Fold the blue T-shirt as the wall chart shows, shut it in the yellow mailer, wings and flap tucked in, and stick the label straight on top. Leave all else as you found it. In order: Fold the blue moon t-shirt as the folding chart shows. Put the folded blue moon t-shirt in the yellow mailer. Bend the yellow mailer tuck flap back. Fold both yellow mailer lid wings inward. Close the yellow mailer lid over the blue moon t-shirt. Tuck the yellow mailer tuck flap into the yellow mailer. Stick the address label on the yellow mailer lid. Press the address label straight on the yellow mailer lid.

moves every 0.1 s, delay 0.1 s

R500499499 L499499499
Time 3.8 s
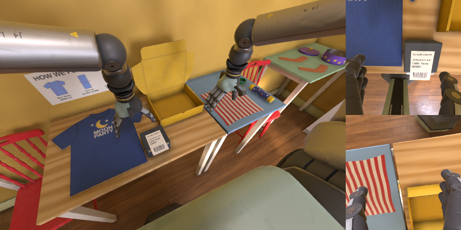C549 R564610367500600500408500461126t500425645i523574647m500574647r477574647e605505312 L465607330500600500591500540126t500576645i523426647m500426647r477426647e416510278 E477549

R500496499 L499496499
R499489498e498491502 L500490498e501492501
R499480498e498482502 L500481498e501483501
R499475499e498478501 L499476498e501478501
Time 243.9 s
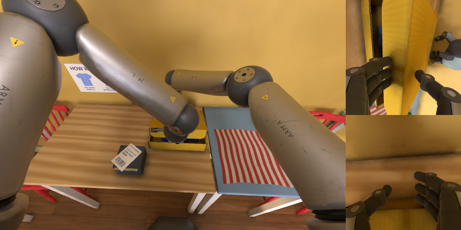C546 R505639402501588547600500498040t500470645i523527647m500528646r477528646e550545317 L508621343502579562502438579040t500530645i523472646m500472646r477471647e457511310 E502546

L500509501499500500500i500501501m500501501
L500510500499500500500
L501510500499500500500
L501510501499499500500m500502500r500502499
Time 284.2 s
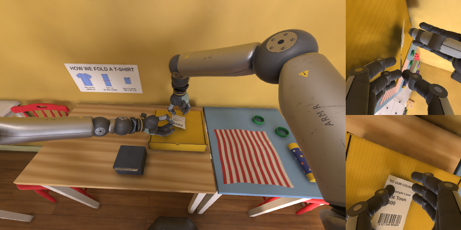C546 R510627379500599517592493539030t500475645i523522647m500523646r477523647e558527314 L500626355582540540531409528000t500507643i523479646m500490644r477479646e383561292 E502546

hold
hold
hold
hold
R501500499
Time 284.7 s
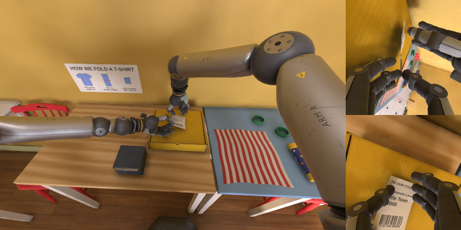C546 R510628379500599517592493539030t500475645i523522647m500523646r477523647e558527314 L500626355582540540531409527000t500507643i523479646m500490644r477479646e383561292 E502546

R501501499
R501503499500500499500
R501505499
R501506498500500499500
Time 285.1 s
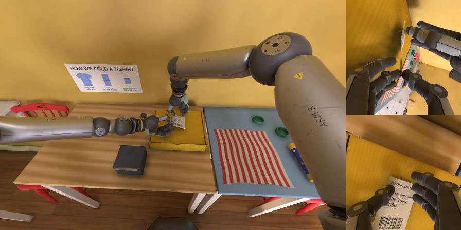C546 R510629379501599517592492539030t500475645i523522647m500523646r477523647e557528314 L500626355582540540531409527000t500507643i523479646m500490644r477479646e383561292 E502546

R502507498501500499500
R502507499501500498500
R502508499500500498500
R501507499
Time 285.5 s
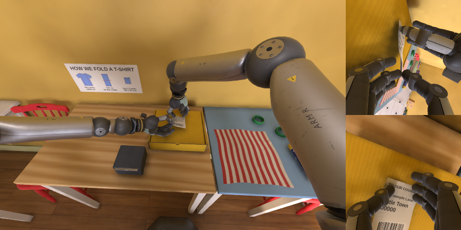C546 R510632379503598518591490539030t500475645i523522647m500523646r477523647e556530315 L500626355582540540531409527000t500507643i523479646m500490644r477479646e383561292 E502546

R501505498
R501503498500500499500
hold
R501500499
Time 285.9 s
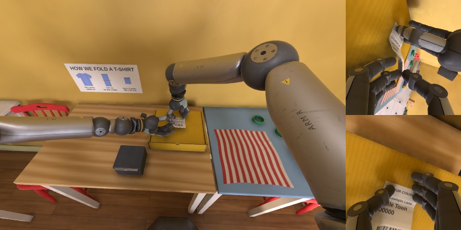C546 R510634378505598517591489539030t500475644i523522647m500523646r477523647e554531315 L500626356582540540531409527000t500507643i523479646m500489644r477479646e383561292 E502546

Rt500500501 Lt500498499
hold
hold
R501501499 Lt500499500
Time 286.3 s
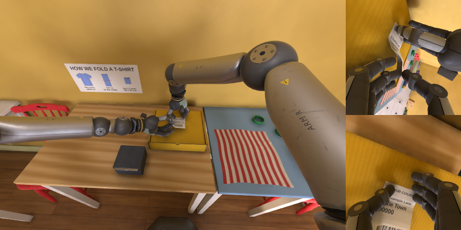C546 R510634379505598517591489539030t500476645i523522647m500523646r477523647e554532315 L500626356582540540531409527000t500506643i523479646m500489644r477479646e383561292 E502546

Lt500499501
R501502499 Lt500500501
R501503499t500499500 Lt500500501
Lt500501501
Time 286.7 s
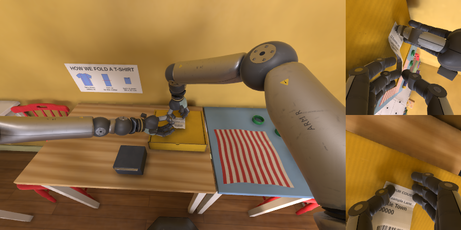C546 R510635379505598517591489540029t500476645i523522647m500523646r477523647e554532315 L500626356582540540531409527000t500506644i523479646m500489645r477479646e383561293 E502546

R502504499
Lt500500499
Rt500498501
hold
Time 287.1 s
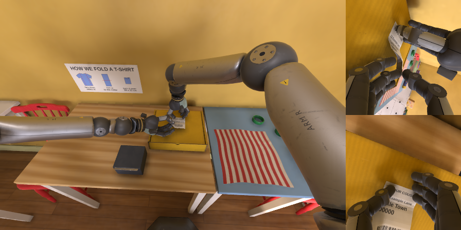C546 R510635379504598517591489540029t500476644i523522647m500523646r477523647e554532315 L500626356582540540531409527000t500507644i523479646m500489644r477479646e383561293 E502546

Lt500499499
Lt500510501i500506500m500495502r500506500
Rt500497501 Lt500514501i500502500m500491502r500502500
Lt500515501i500499500m500487503r500499500
Li500497500m500488502
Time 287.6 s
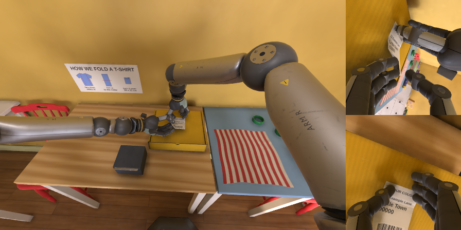C546 R510635379504598517591489540029t500476644i523522647m500523646r477523647e554532315 L500626356582540540531409527013t500515644i523482646m500484646r477482646e383561293 E502546

Lm500491501
hold
Rt500497502 Lm500498500
Lm500501500
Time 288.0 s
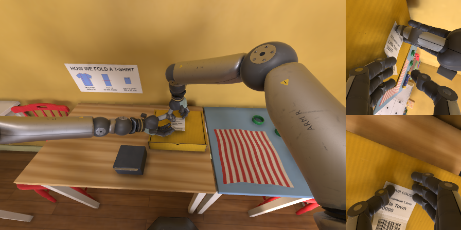C546 R510635379504598517591489540030t500476644i523522647m500523646r477523647e554532315 L500626356582540540531409527031t500522645i523479646m500473647r477479647e383561293 E502546

hold
Lm500503499
L500499498m500504499
L499499497m500504499
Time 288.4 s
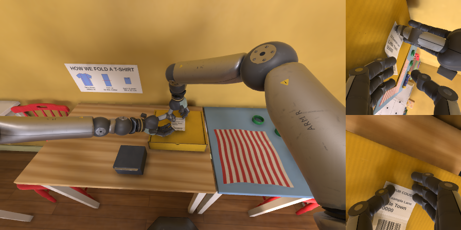C546 R510635379504598517591489540030t500476645i523522647m500523646r477523647e554532315 L500626356582540540531409527029t500523645i523479646m500476647r477479647e383561292 E502546

L499500496m500503499
L499500494m500503500
L498499493
Rt500496501 L497499492500501500500
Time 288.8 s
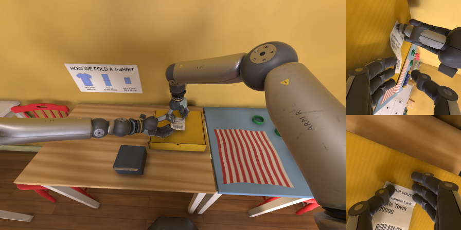C546 R510635379504598517591489540030t500476645i523522647m500523646r477523647e554532315 L499626354582540541531409527028t500523645i523479646m500477647r477479647e382561292 E502546

L496499491m500505498
L496499491
L497499491
Rt500499500 L498499492m500505498
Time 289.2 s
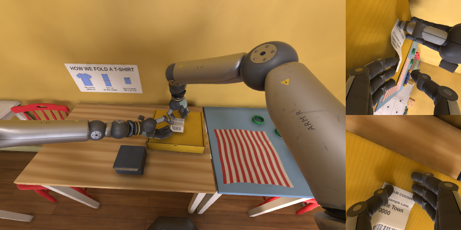C546 R510635379504598517591490540032t500473645i523522647m500523646r477523647e554532315 L498626351582540540531409527026t500523645i523479646m500479647r477479647e380561290 E502546

Rt500500501 L498499495m500501500
Lm500499500
Rt500501500 L501499499m500498501
Rt500501500
